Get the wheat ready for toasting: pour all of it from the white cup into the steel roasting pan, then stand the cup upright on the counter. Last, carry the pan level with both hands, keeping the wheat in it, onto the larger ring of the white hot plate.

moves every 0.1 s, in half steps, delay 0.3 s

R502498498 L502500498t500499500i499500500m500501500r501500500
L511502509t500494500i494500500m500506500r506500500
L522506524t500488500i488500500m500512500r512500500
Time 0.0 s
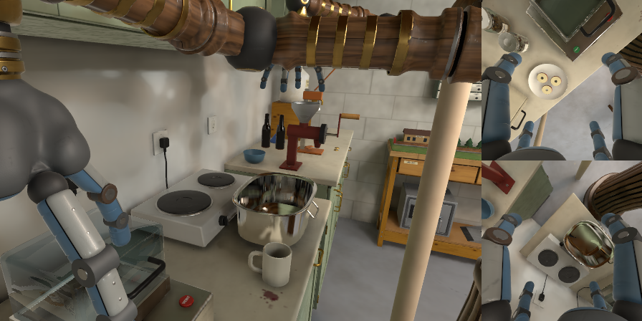C517 R547512532500600500461500408195t500390679i609500679m500609679r391500679e644456569 L454544302500600500539500592196t500610679i610500679m500390679r390500679e506484391

L536512544502502500500t500489500i488500500m500512500r512500500
L550518563504504500500t500491500i489500500m500511500r511500500e530510565
L557520574504506500500t500494500i489500500m500511500r511500500e537508576
L559520576506508501500t500495500i489500500m500511500r511500500e541514572
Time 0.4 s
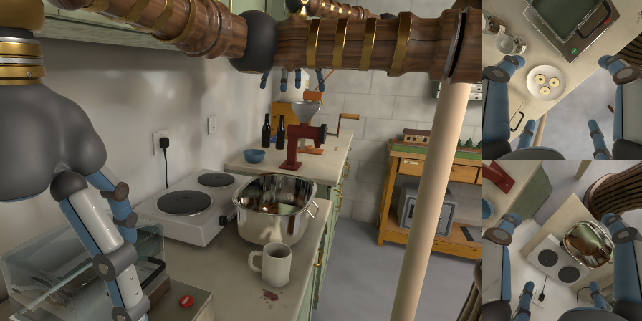C517 R547512531500600500461500408195t500390679i609500679m500609679r391500679e644456569 L458546307500600501540500592178t500599679i599500679m500401679r401500679e508486398

L559522576508508499500t500495500i489500500m500511500r511500500e542510568
L557526576508510499500t500493500i489500500m500511500r511500500e544510565
L555528578508512499500t500492500i489500500m500511500r511500500e548510565
L555526576510512499500t500491500i488500500m500512500r512500500e546504559
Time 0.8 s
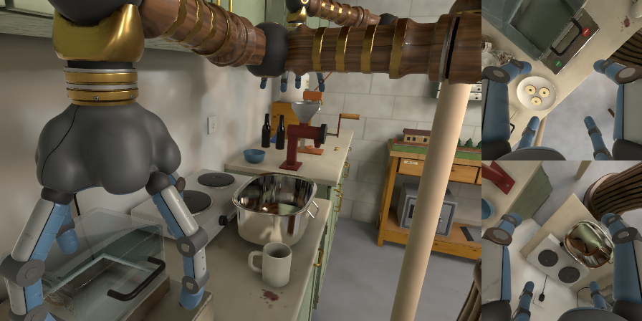C517 R547512532500600500461500408195t500390679i609500679m500609679r391500679e644456569 L471550325498600504545497589158t500591679i586500679m500414679r414500679e518488414

L557526576510512499500t500491500i488500500m500512500r512500500e547506553
L555524578510512499500t500491500i488500500m500512500r512500500e551506553
L553526577512512499500t500491500i488500500m500512500r512500500e553502553
L553530576512514499500t500491500i489500500m500511500r511500500e553502549
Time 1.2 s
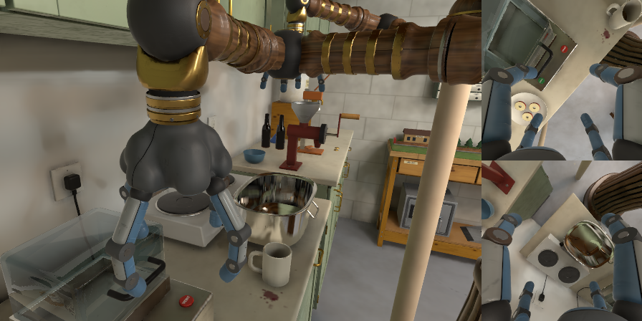C517 R547512532500600500461500408195t500390679i609500679m500609679r391500679e644456569 L484557343498599511553492584134t500581679i572500679m500428679r428500679e529489428

L553528576512514499500t500490500i495500500m500505500r505500500
L553528576512514499500t500488500i496500500m500504500r504500500e558496546
L553530576512514499500t500488500e556462542
L551530575512514501500t500497499i492500498m500508498r508500498e555458536
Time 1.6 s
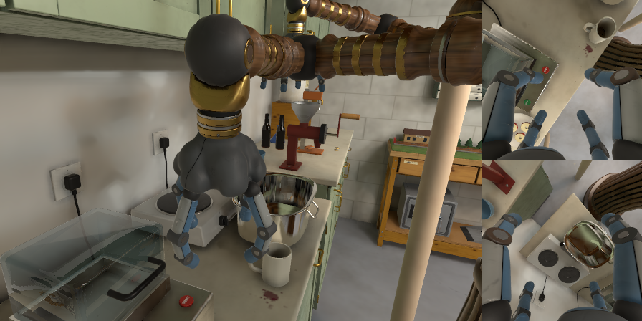C517 R547512532500600500461500408195t500390679i609500679m500609679r391500679e644456569 L495563361499598519561486578110t500569679i560500679m500440679r440500679e542490440

L551532575512516501500t500490497i481500495m500519495r519500495e557484534
L551534575512516501500t500496499i496500499m500504499r504500499e563504536
L551536575512514499500t500498501i506500502m500494502r494500502e563508534
L549538573510514499500i511500503m500489503r489500503e561502530
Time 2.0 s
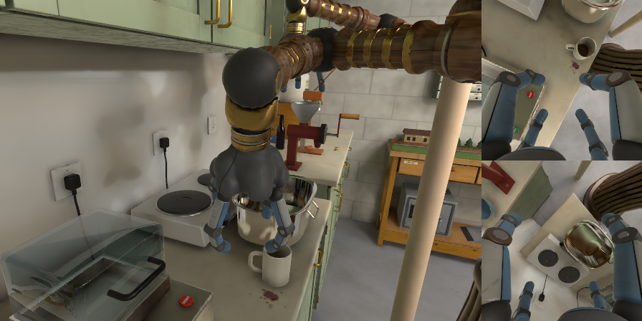C517 R547512532500600500461500408195t500390679i609500679m500609679r391500679e643456569 L507570379501596527570480569092t500559678i552500677m500448677r448500677e555484449

L547540571510512501500t500502501e562508526
L546544567510510501500e558512524
L535546554508508501500e544514518
L521538534
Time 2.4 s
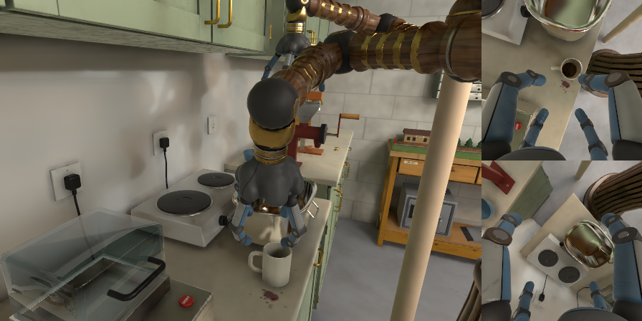C517 R547511532500600500461500408195t500390679i609500679m500609679r391500679e643455569 L518579397504594534577475559095t500557679i557500679m500443679r443500679e570485456

L511526515502502500500
L504510502
hold
hold
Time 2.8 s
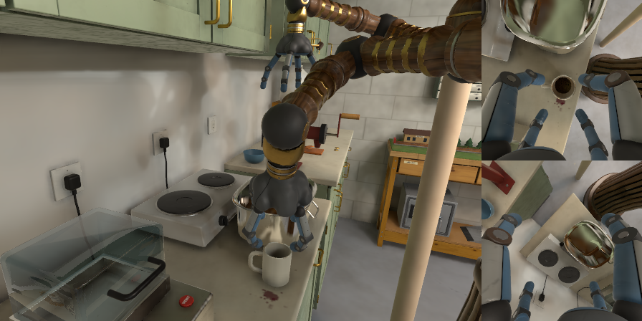C517 R547512532500600500461500408195t500390679i609500679m500609679r391500679e643456569 L523587406505593537579474555096t500557679i557500679m500443679r443500679e578489458

hold
hold
hold
L502498496
hold
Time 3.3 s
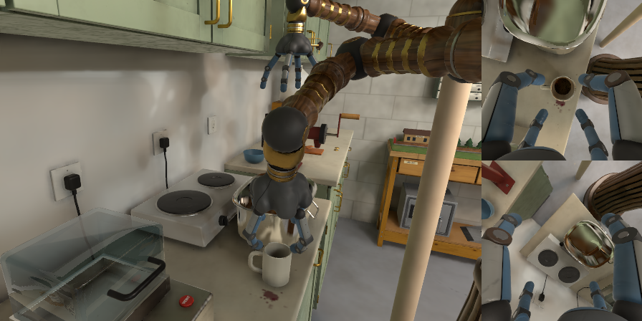C517 R547512532500600500461500408195t500390679i609500679m500609679r391500679e643456569 L524587406505593537579474555096t500557679i557500679m500443679r443500679e578489459

hold
L500502496
L502514496
L504530496
L506548501
L506562503
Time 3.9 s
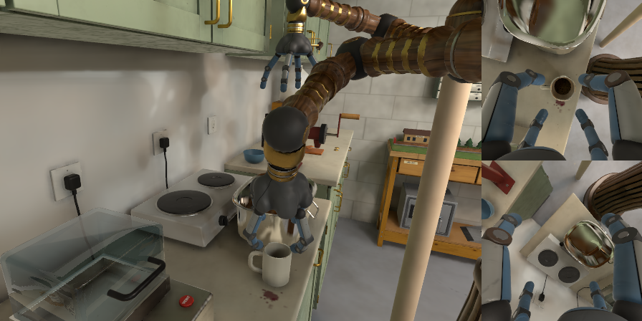C517 R547512532500600500461500408195t500390679i609500679m500609679r391500679e643456569 L524588405505593537579474555096t500557679i557500679m500443679r443500679e577490458

L504566504500500500500
L504564504t500497500i497500500m500503500r503500500e498532496
L504552504t500495500i495500500m500505500r505500500
L502540502t500495500i495500500m500505500r505500500
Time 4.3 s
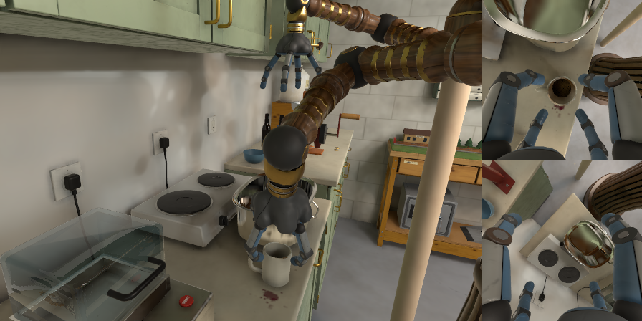C517 R547512532500600500461500408195t500390679i609500679m500609679r391500679e643456569 L525600406506593537579473555096t500557679i557500679m500443679r443500679e578498458

L502528502t500495500i495500500m500505500r505500500
L504516500t500497499i496500499m500504499r504500499
L502506498t500492498i489500497m500511497r511500497
Lt500498499i497500499m500503499r503500499
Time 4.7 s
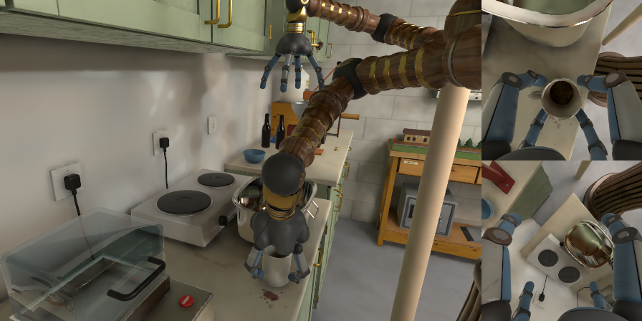C517 R547512532500600500461500408195t500390679i609500679m500609679r391500679e643456569 L525611408506593537579473555086t500553679i553500679m500447679r447500679e577503457

Lt500495499i493500499m500507499r507500499
Lt500492498i488500497m500511497r511500497
Lt500487496i482500494m500518494r518500494
Lm500515495
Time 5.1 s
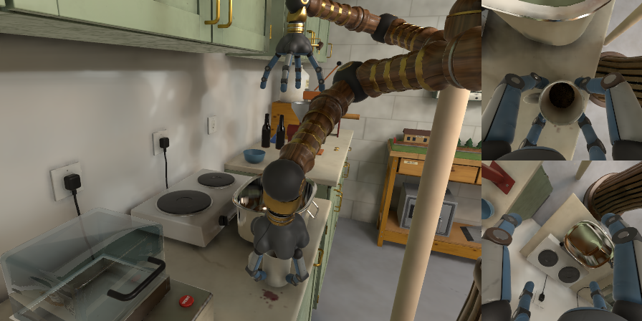C517 R547512532500600500461500408195t500390679i609500679m500609679r391500679e643456569 L525613408505593537579473555074t500547678i546500677m500454677r454500677e578504457

Lr515500495
Li485501495
hold
hold
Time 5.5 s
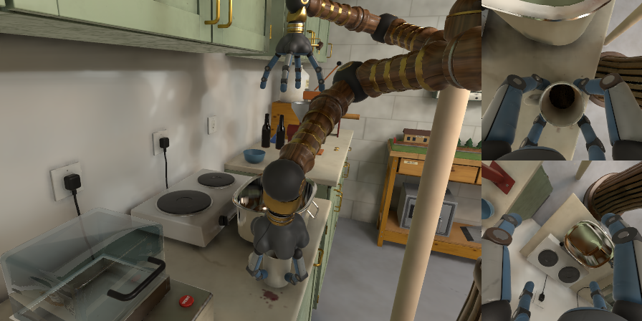C517 R547512532500600500461500408195t500390679i609500679m500609679r391500679e643456569 L525613408505593537579474555067t500544677i543499677m500458677r457500677e578504457

Le506508501
Le520532500
Le530548499
Le530550497
Le529548495
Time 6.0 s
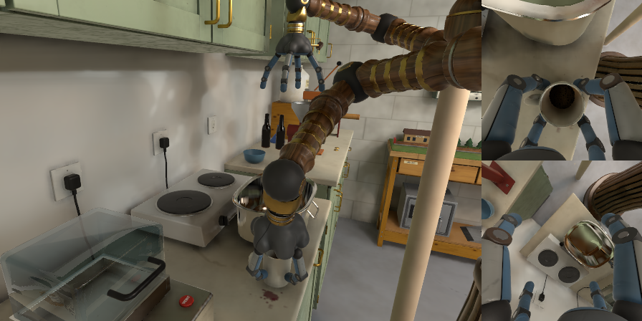C517 R547512532500600500461500408195t500390679i609500679m500609679r391500679e643456569 L525612408505593537579474555067t500544677i543499677m500458677r457500677e580507457

Le529550493
Le529550491
L500494498e525540492
L500484496
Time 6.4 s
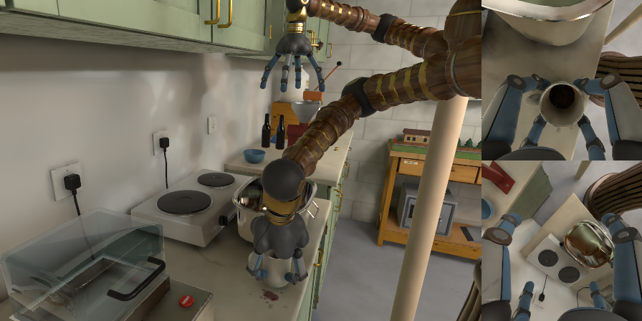C517 R547512532500600500461500408195t500390679i609500679m500609679r391500679e643456569 L525612408506593537579473555067t500544677i543499677m500458677r457500677e587518456

L500464498
L502440500e491454511
L502418504i485502495e494438518
L501402512498500500500e506434517
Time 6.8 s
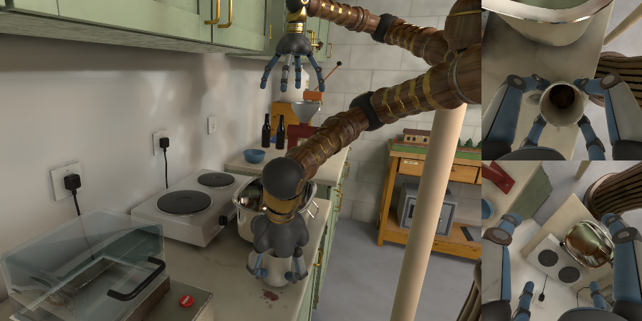C517 R547512532500600500461500408195t500390679i609500679m500609679r391500679e643456569 L525610408505593537579474555067t500544677i543499677m500458677r457500677e590522456

L500396524496506500500
L498396540496518500500
L497406556496530500500
L495418572496542500500
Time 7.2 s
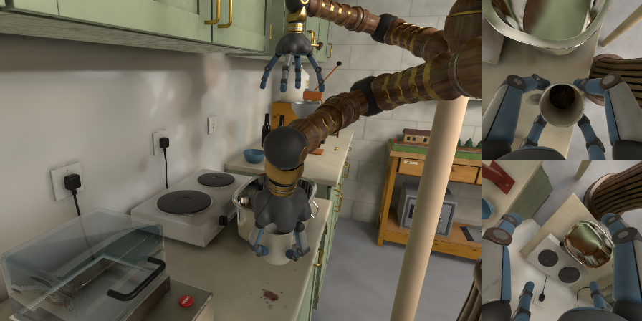C517 R547512532500600500461500408195t500390679i609500679m500609679r391500679e643456569 L525591411505593536580474555067t500544677i543500677m500458677r457500677e593508460

L494432584494552501500
L493446588494554503500e540482506
L495460590491552505500e540486504
L495472592489552507500e542500502
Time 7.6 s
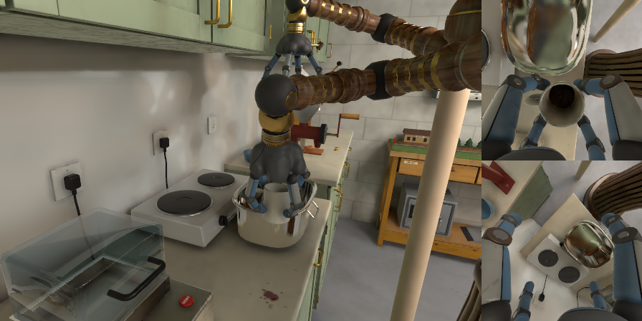C517 R547512532500600500461500408195t500390679i609500679m500609679r391500679e643456569 L524571425513595530591477533067t500544677i543500677m500458677r457500677e602501462

L497484592491552511500e544510500
L497492590490550515500e542516498
L498498586490550517500
L498502584492550519500
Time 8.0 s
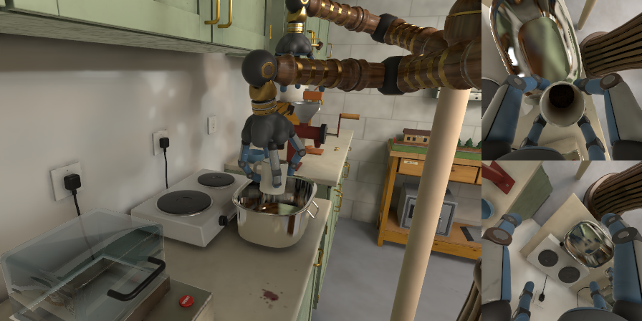C517 R547512532500600500461500408195t500390679i609500679m500609679r391500679e643456569 L523564445518597514598482495067t500544677i543500677m500458677r457500677e612500463

L498508580494550520500
L499510572496548522500
L500512566500548524500e534558483
L502516562501548526500e536556481
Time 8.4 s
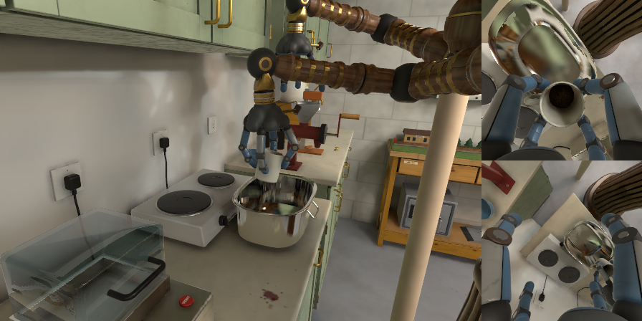C517 R547512532500600500461500408195t500390679i609500679m500609679r391500679e643456569 L522564465508600501590493458067t500544677i543500677m500458677r458500677e621507461

L501518554501548526500e538544482
L501516548504546524500i485503495e532554477
L500516540508544525500e529566473
L499516532510546525500e535564469
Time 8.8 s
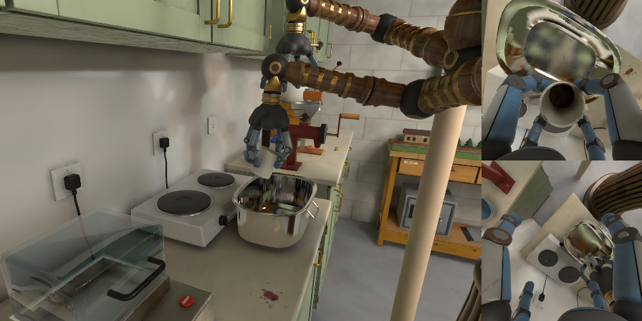C517 R547512532500600500461500408195t500390679i609500679m500609679r391500679e643455569 L521568480490599498568506427067t500544677i543500677m500458677r458500677e630518457

L499512526512546525500e533558469
L500508520516546526500e531556467
L503506514518548526500e528556465
L505500507518548524500
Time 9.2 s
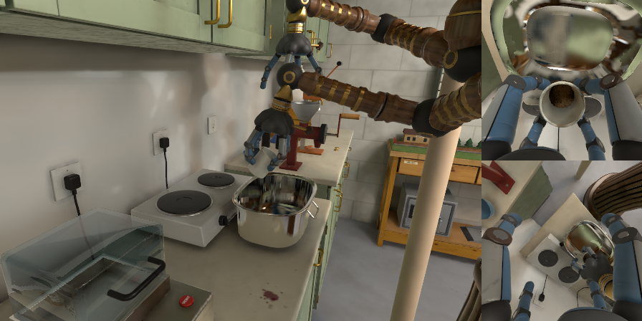C517 R547512532500600500461500408195t500390679i609500679m500609679r391500679e643456569 L521572490473596509536519409067t500544677i543500677m500459677r458500677e637531451

L510496503520546520500
L514494501522546518500
L514492499524544518500
L515496495528544517500e498552462
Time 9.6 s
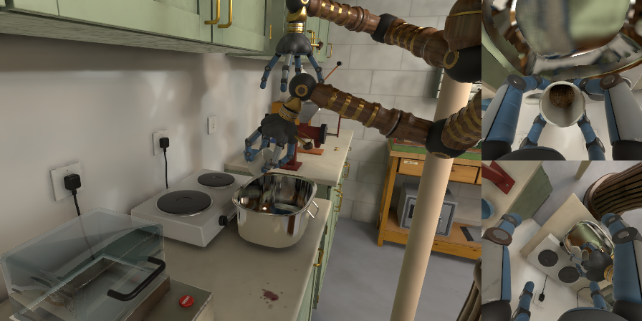C517 R547512532500600500461500408195t500390679i609500679m500609679r391500679e643456569 L522572495464587533496533406066t500544677i543500677m501459677r458500677e643544442

L515500493533542515500e492552461
L513506489537538516500e488558455
L512510485539532514500e492550459
L508512483541524512500e499536466
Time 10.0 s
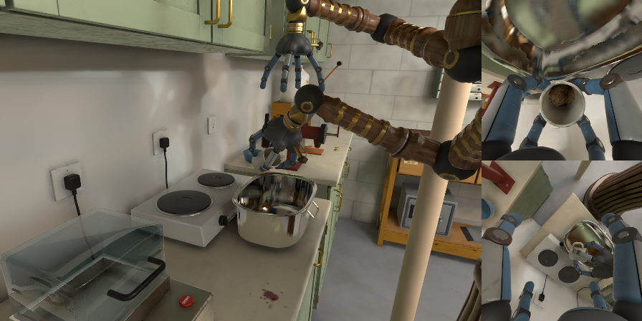C517 R547512532500600500461500408195t500390679i609500679m500609679r391500679e643455569 L525572497469574560460547421066t500544677i543500677m501459677r458500677e643556433

L508514483543518510500e505530466
L504508482539510510500m498513496r514501495
L504498482535502507500
L504490484532500505500e513506487
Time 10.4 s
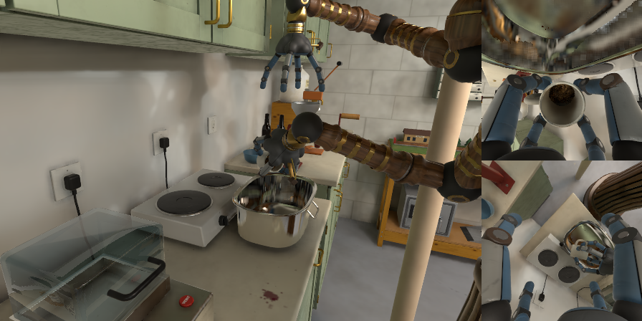C517 R547512532500600500461500408195t500390679i609500679m500609679r391500679e643456569 L528574496479550584440561449066t500544677i543501677m501459677r458500677e644565424

L503482486528500505500e511484513
L501474486526500505500e509468531
L501470488526500505500e506460541
L501466488523500506500e502462538
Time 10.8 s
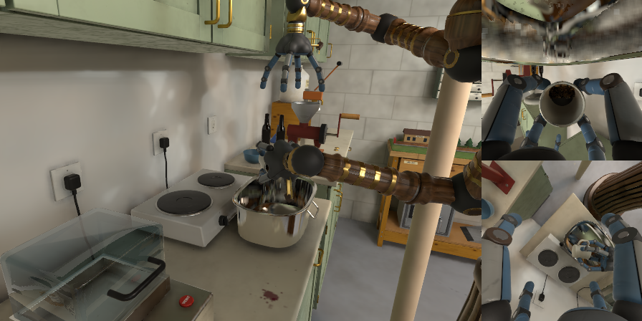C517 R547512532500600500461500408195t500390679i609500679m500609679r391500679e643456569 L529572494479525595435568467066t500545677i543501677m500459677r458501677e647566421

L503464488523500506500e500478522
L503466486524500504500e499492508
L503468486526500505500e498498504
L503470486526500505500e496498504
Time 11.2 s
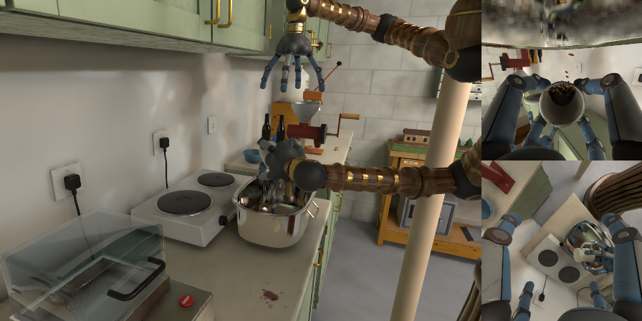C517 R547512532500600500461500408195t500390679i609500679m500609679r391500679e643456569 L529565492478506597432570480066t500545677i543501677m500459677r458501677e648559428

L503476488526500505500e494500503
L503484490523500506500e492500503
L503490490522500506500
L503492490518500504500
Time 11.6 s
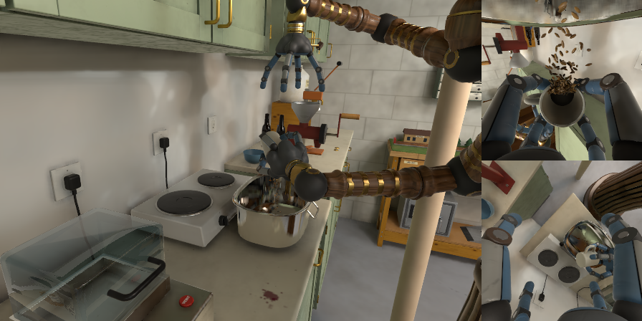C517 R547512532500600500461500408195t500390679i609500679m500609679r391500679e643456569 L529557489478487597429571494066t500545677i543501677m500459677r458501677e648559428

L503496492514500501500
hold
hold
hold
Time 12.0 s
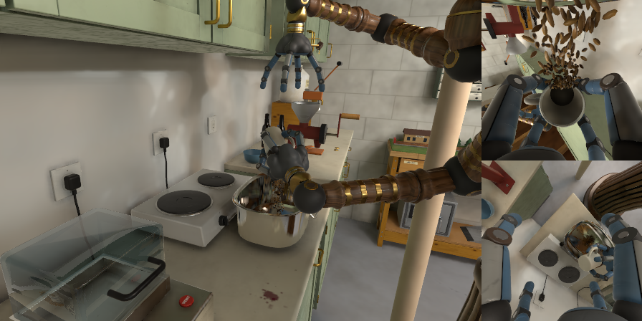C517 R547512532500600500461500408195t500390679i609500679m500609679r391500679e643456569 L530555488479472594427568504066t500545677i543501677m500459677r458501677e647559429

hold
hold
hold
hold
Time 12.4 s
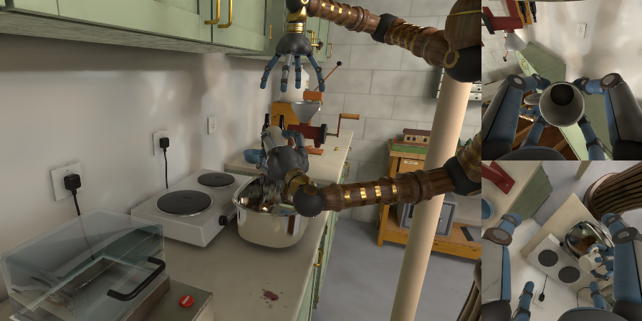C517 R547512532500600500461500408195t500390679i609500679m500609679r391500679e643456569 L530555488479470593427568505066t500545677i543501677m500459677r458501677e647559429

hold
hold
hold
Rt500505500i495500500m500495500r505500500 L500502502486500499500
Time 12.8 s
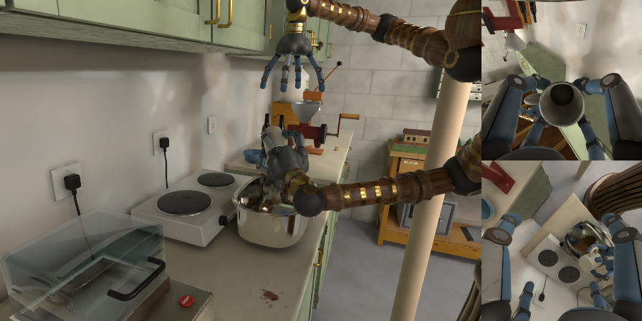C517 R547512532500600500461500408195t500390679i609500679m500609679r391500679e643456569 L530555488479470593427568505066t500545677i543501677m500459677r458501677e647559429

Rt500511500i489500500m500489500r511500500 L499510508470502495500
Rt500511500i489500500m500489500r511500500 L499534514455502490500
Rt500509500i489500500m500489500r511500500 L496556518441500486500
Rt500506500i489500500m500489500r511500500 L496558520437500486500
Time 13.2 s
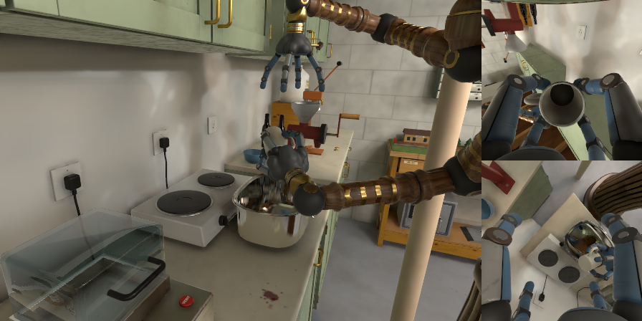C517 R547512532500600500461500408193t500393679i606500679m500606679r394500679e643456569 L530556489479478595428569500066t500545677i543501677m500459677r458501677e648560428

Rt500505500i489500500m500489500r511500500 L496552520437498486500
Rt500506500i489500500m500489500r511500500 L494526518439496488500e474514499
Rt500507500i489500500m500489500r511500500 L494498516443494486500e458526494
Rt500508500i489500500m500489500r511500500 L493488509445486485500e459508508
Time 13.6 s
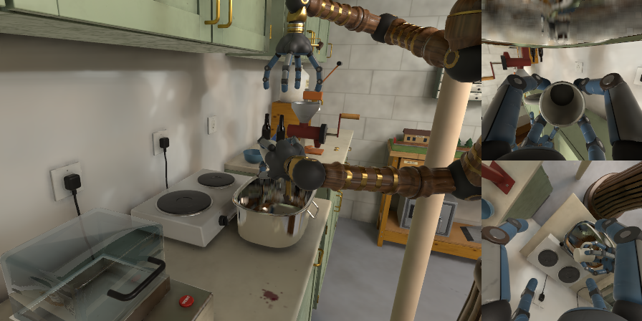C517 R547512532500600500461500408167t500406679i592500679m500592679r408500679e643456569 L529570494480522595435570470066t500545677i543501677m500459677r458501677e647561427

Rt500508500i489500500m500489500r511500500 L491486505451474485500
Rt500508500i489500500m500489500r511500500 L489488505457466486500
Rt500509500i489500500m500489500r511500500 L486492503460456482500
Rt500509500i488500500m500488500r512500500 L482498498462448478500
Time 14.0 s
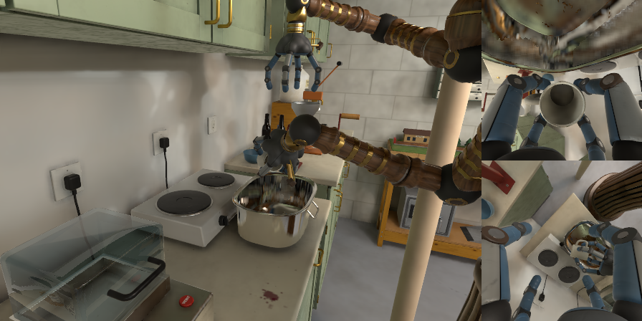C517 R547512532500600500461500408145t500414679i578500679m500578679r422500679e643455569 L527572496477562575446556437066t500545677i543501677m500459677r458501677e640562429

Rt500509500i488500500m500488500r512500500 L482504494466444479500e492424558
Rt500509500i488500500m500488500r512500500 L481506488472440477500
Rt500511500i487500500m500487500r513500500 L490498483476440474500
Rt500512500i487500500m500487500r513500500 L496492476479440472500
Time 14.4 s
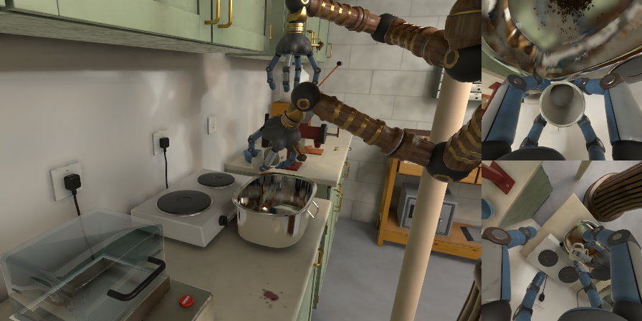C517 R547512532500600500461500408121t500425679i565500679m500565679r435500679e643456569 L523572496468585542481538410066t500545677i543500677m500459677r458501677e639547441

Rt500512500i487500500m500487500r513500500 L499488466483440470500e459426546
Rt500513500i488500500m500488500r512500500 L502484456487440469500
Rt500513500i494500500m500494500r506500500 L503482444493440467500
Rt500513499i495500499m500495499r505500499 L501484432497440466500e445434531
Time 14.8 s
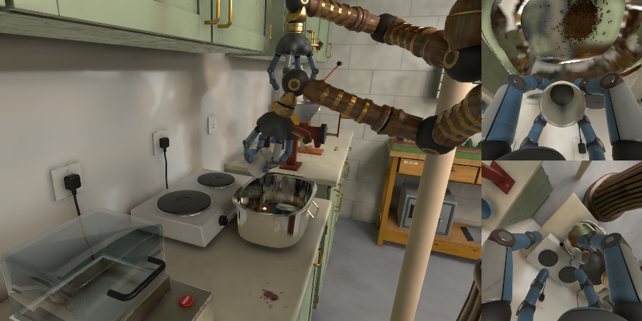C517 R547512532500600500461500408092t500439679i550500679m500550679r450500679e643456569 L520572491474596512531520407066t500545677i543500677m500459677r458501677e633531452

Rt500503499i497500499m500497499r503500499 L500484420499438466500e449412533
Rt500506498i487500496m500487496r513500496 L503484410503438466500e449410529
Rt500502500i499500500m500499500r501500500 L506488400507438469500e447400525
Rt500503501 L505492392511438473500m499513494e444380521
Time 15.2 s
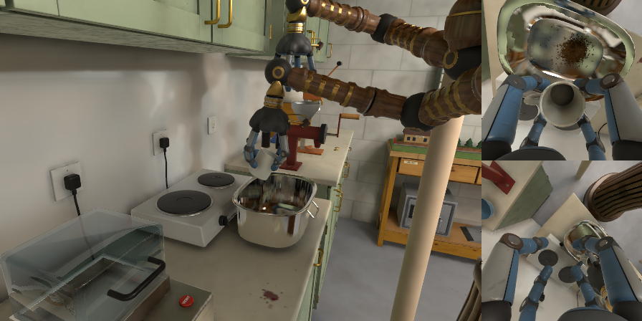C517 R547512532500600500461500408067t500454679i541500679m500541679r459500679e643455569 L521568477496600500573503432066t500545677i543500677m500459677r458501677e623516459

Rt500503501 L507498390512440477500e437396512
Rt500502499i498500499m500498499r502500499 L509504390512444479500e433440504
Rt500501500i501500500m500501500r499500500 L509514386512442483500e432474499
Rt500501500e496512500 L507524382511440487500e428488495
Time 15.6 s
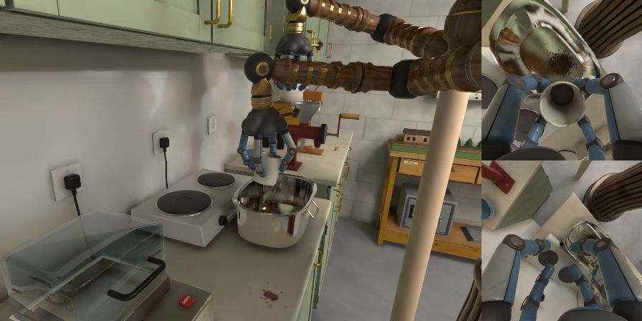C517 R547512532500600500461500408062t500457679i538500678m500538678r462500678e643455569 L521566455516598510596487473066t500545677i543500677m500459677r458501677e612493463

Rt500501501e496508504 L507538382509438491500e422470492
L507548388507440495500e425472491
L510566400502444498500e437512490
Re498498498 L509582412498450500500e453544489
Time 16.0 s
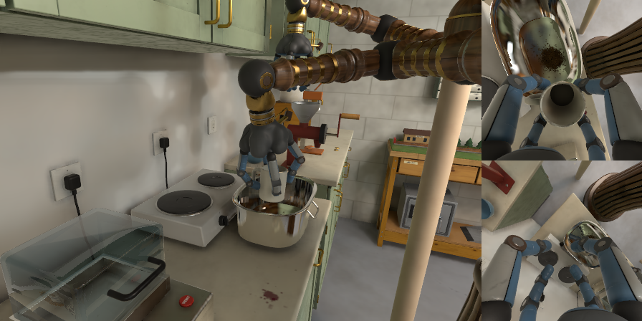C517 R547511532500600500461500408060t500459679i539500678m500539678r461500678e643456569 L523570431519594528596476517066t500545677i543500677m500459676r458501677e596486462

L506594434498466500500e459562488
L505604452e465572487
L503598470498498502500e481568488
L502580484e499566490
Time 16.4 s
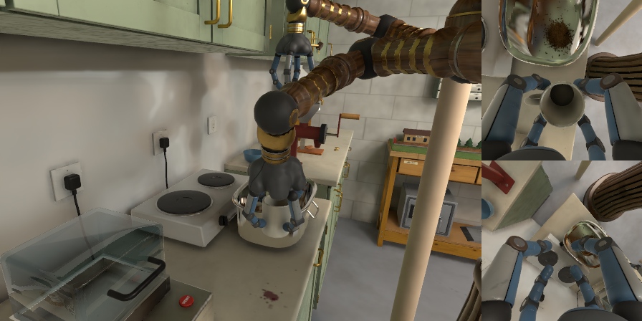C517 R547512532500600500461500408060t500460679i539500678m500539678r461500678e643455569 L523587411507593536580473553066t500545677i543500677m500459676r458501677e582493460

L503558494e511558493
L504540496
L502524498
L500514496
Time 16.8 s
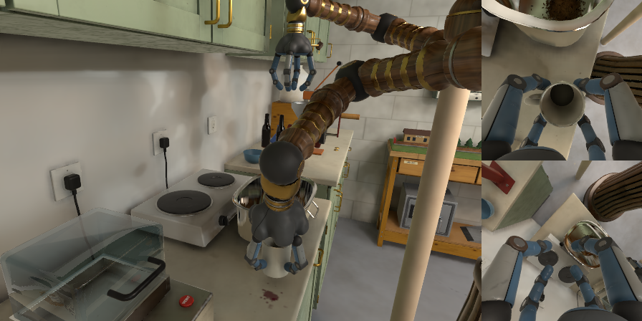C517 R547512532500600500461500408060t500460679i539500678m500539678r461500678e643456569 L524607405506593536579474556066t500545677i543500677m500459676r458501677e580508457

hold
L500500498
hold
hold
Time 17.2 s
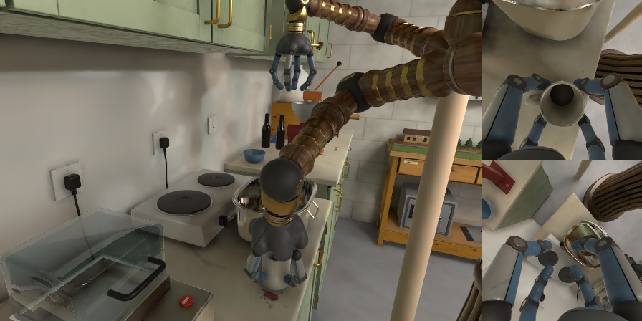C517 R547512532500600500461500408060t500460679i539500678m500539678r461500678e643456569 L524613405506593535579474556066t500545677i543500677m500459676r458501677e580511456

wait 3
R503496492
Li486503495m500512495r515500494
hold
hold
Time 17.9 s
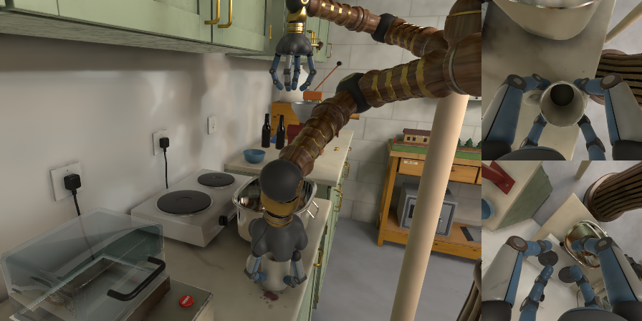C517 R547512531500600500461500408060t500460679i539500678m500539678r461500678e643455569 L524613405505593535579474556066t500545677i543500677m500459676r458501677e580511457

Lt500493498i490502497m500509497r511500496
Lt500498499i497501499m500503499r503500499
R502498496 Lt500501500i501500500m500499500r499500500
Lt500501500i501500500m500499500r499500500
Lt500502500i501500500m500498500r498500500
Lt500502500i502500500m500498500r498500500
Lt500506500i507500500m500492500r492500500
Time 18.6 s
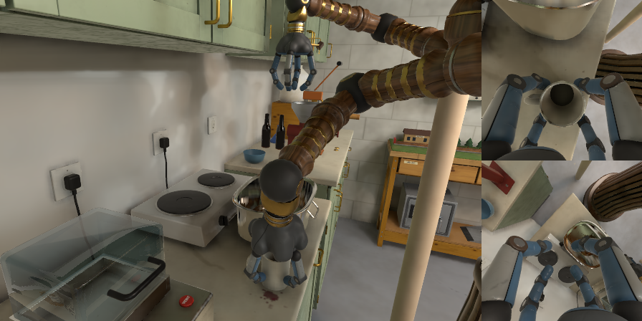C517 R547511531500600500461500408060t500460679i539500678m500539678r461500678e643455569 L524613405505593535579474556071t500547678i546500677m500457677r455500677e580511457

Lt500506501i508500501m500491501r492500501
Lm500492501r493500501
Lm500495502r496500501
L502496496t500501501i502500501
L501478494m500498501
L501456492t500501500
